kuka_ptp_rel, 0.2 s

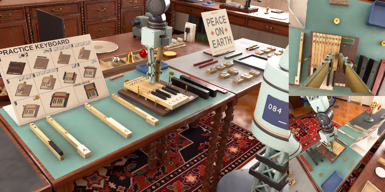R joints 58 40 126 1 14 28, 349 -517 80, 0 0 -100, -100 -6 0, 19. Torso joints 166. Base. Camera 1239 386 624, -60 -66 -45, -75 66 3

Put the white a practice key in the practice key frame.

PTP_REL {A1 -1.50, A2 -1.17, A3 -1.38, A4 -0.10, A5 2.58, A6 1.60}
